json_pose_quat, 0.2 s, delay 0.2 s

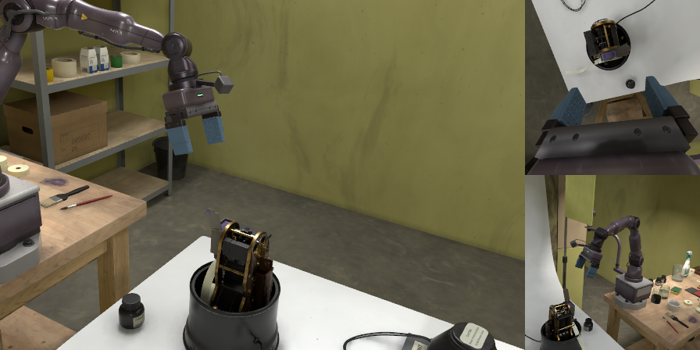R 493 135 426, 37 -8 -92, -7 -100 6, 94. Camera 974 -616 759, -38 83 -40, 89 45 9
{"arm": {"position": [0.493, 0.135, 0.426], "rotation": [0.038, 0.981, -0.026, 0.190], "gripper": 0.094}}

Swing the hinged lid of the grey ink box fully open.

{"done": true}
